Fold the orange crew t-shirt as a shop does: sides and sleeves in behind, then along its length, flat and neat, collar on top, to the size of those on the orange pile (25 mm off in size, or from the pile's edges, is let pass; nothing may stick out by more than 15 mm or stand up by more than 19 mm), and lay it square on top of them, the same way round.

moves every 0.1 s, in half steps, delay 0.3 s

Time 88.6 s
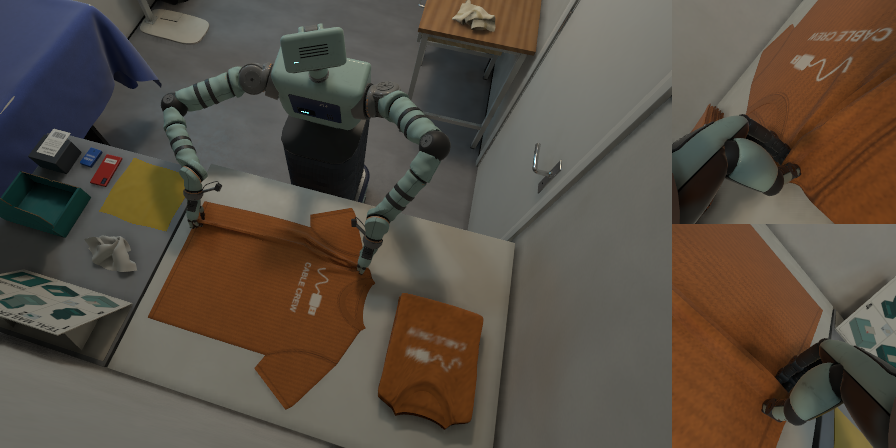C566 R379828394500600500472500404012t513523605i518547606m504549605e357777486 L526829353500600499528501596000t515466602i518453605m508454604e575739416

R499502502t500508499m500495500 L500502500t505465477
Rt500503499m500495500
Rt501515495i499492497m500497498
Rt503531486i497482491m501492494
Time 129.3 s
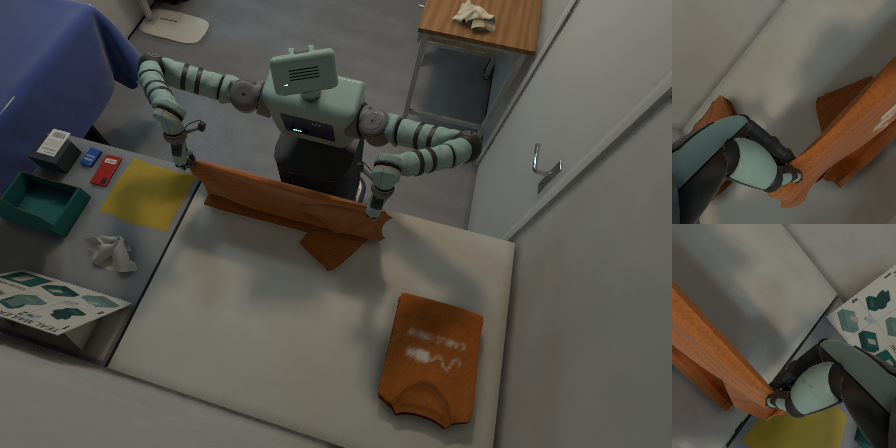C566 R384773422510594533474535410000t512530605i518541605m503542605e352740493 L531773379510593534526464590000t513469605i518458605m503458606e599741417

R494512478500500500500 L494512478
R494514478502500501500 L494514478500500500500
R494514478 L494514478502500501500
R493514480501500498500 L495514481
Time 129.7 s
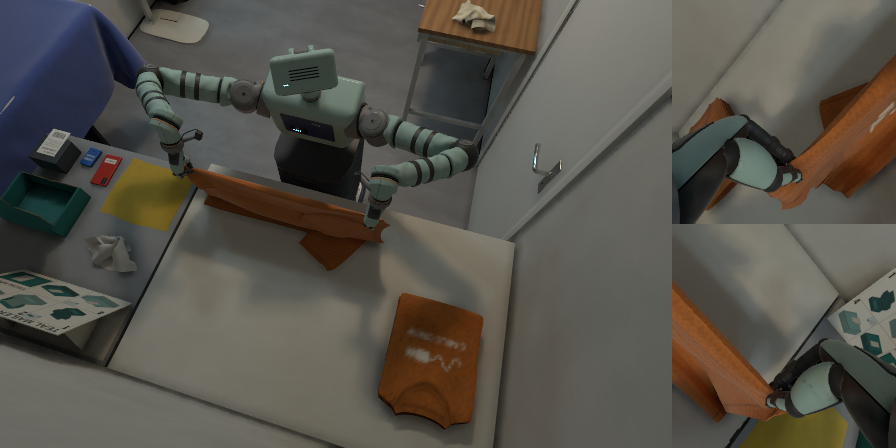C566 R382776415510593535474536411000t512530605i518541605m503542605e350745485 L529776372511593536526463589000t513469605i518458605m503458606e596743411

R495514481501500498500 L495514481501500498500
R495514481502500501500 L493514480
R493514480 L494514478500500500500
R494516478500500500500 L494516478503500499500
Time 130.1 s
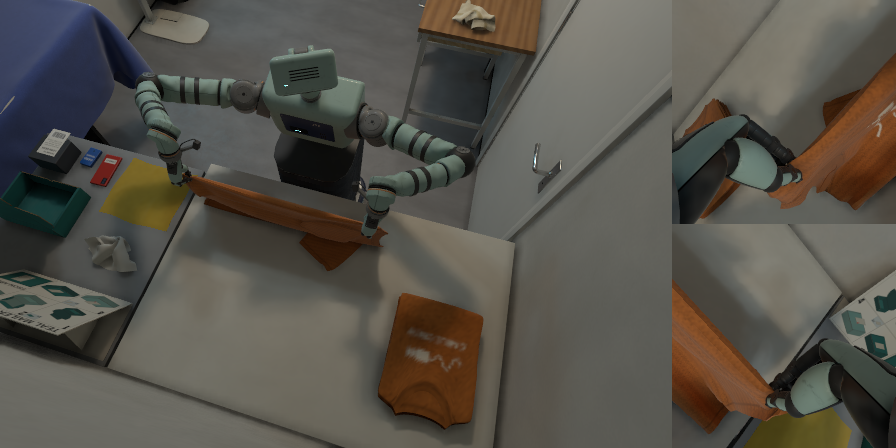C566 R381779410511593536474538411000t512530605i518541605m503542605e350749480 L528779368510592537526462589000t513469605i518458605m503458606e594746407

R496518479503500499500 L496518479
R493520480 L495518481
R493520480 L495518481500500500500
R493518480501498498500 L493520480503500499500i496529482
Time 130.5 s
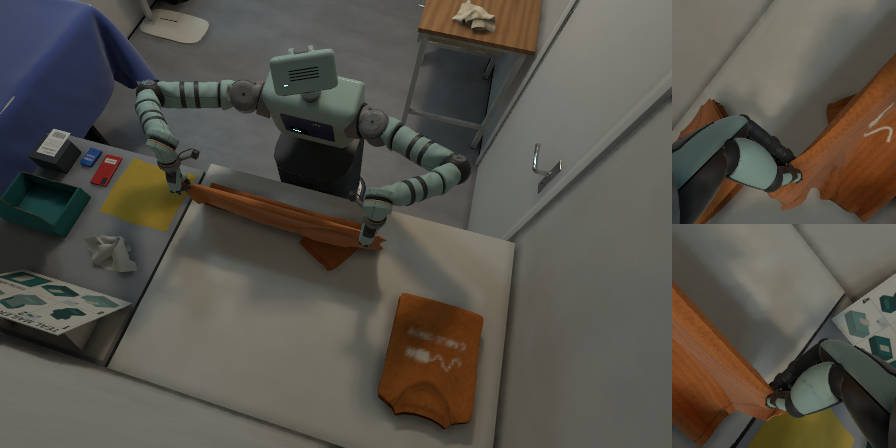C566 R379784405511592538474539412000t512530605i518541605m503542605e349752475 L526784362512591539526459588000t513469605i518458605m503458606e591749402

R495518481503498499500 L494520478
R493520480 L494520478501500498500
R493520480502500501500 L495520481503500499500t507456471i496529481
R495522481503500499500 L495520481
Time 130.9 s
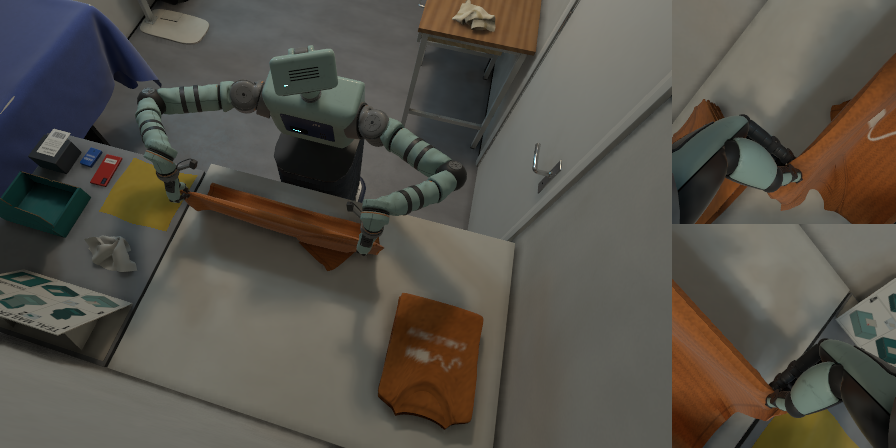C566 R378788400512591540475541412000t512530605i518541605m503542605e350756470 L525789357512591540526458587000t513469605i518458605m503458606e589752399

R496522479503500499500 L495522481503500499500
R493522480503500499500 L496522479503500499500
R493522480503500499500 L493522480503500499500
R495522481503500499500 L493522480503500499500
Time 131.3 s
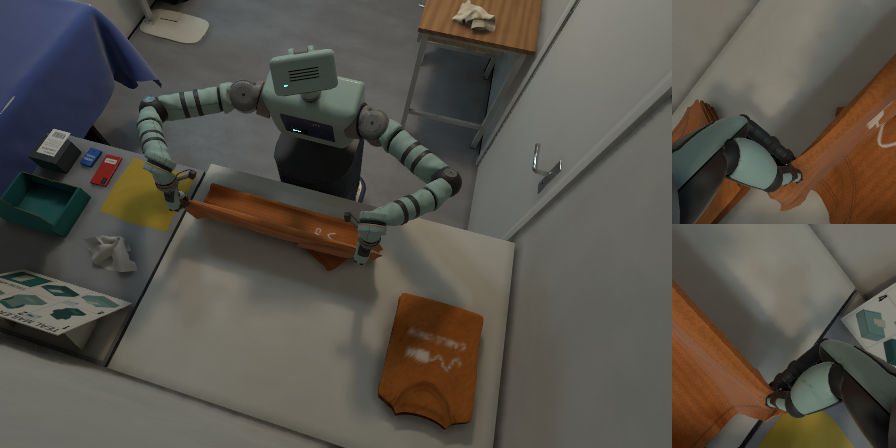C566 R376794395512590542475544414000t512530605i518541605m503542605e350760465 L523794352512590542525456586000t513469605i518458605m503458606e586756395

R495522481503500499500e510528474 L496524479503500499500
R496522479503500499500 L495524481503500499500
R495522481503500499500 L494520483501500498500
R496514491 L497512489501500498500
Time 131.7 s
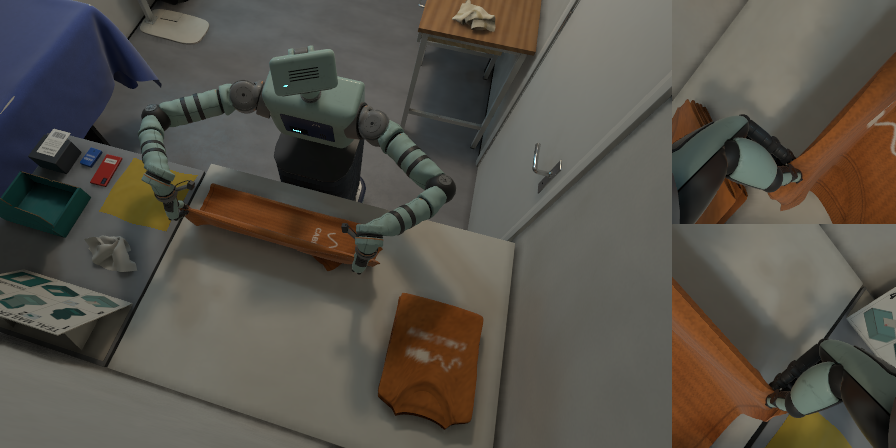C566 R375799390513589544475546415000t512530605i518541605m503542605e352764461 L522799347513589545525453585000t513469605i518458605m503458606e582759392

hold
hold
hold
hold
